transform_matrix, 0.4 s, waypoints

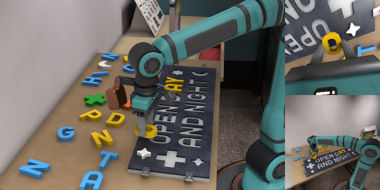R 514 249 69, 0 0 -100, 26 97 0, 51. Base. Camera 419 1253 718, 9 -88 -47, -99 -10 0
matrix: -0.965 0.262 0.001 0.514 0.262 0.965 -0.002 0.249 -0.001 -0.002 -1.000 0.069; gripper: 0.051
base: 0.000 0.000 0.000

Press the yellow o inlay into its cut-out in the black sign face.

matrix: -0.996 0.090 -0.006 0.472 0.090 0.996 -0.003 0.229 0.006 -0.004 -1.000 0.053; gripper: 0.041
